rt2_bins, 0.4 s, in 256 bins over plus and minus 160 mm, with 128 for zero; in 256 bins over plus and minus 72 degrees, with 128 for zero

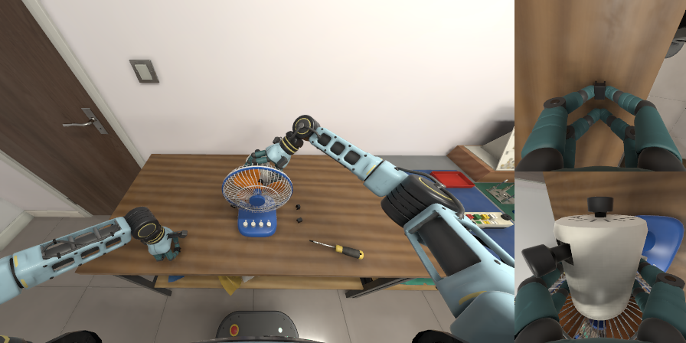R 539 -3 232, -14 65 -75, 0 -76 -65, 81, tips 19 -48 131, 19 49 131, -19 49 132, -19 -48 131. L 353 319 16, 0 -1 -100, -99 -16 0, 7, tips 19 11 130, 19 -12 131, -19 -5 130, -19 4 130. Base. Head 0 47. Camera 132 2 681, 68 0 -73, 0 -100 0

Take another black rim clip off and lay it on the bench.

0 128 128 128 128 128 128 104 128 128 128 128 128 128 128 128 128 128 128 128 129 128 132 128 128 128 223 128 159 147 128 85 167 128 90 165 128 166 166 128 128 128 128 128
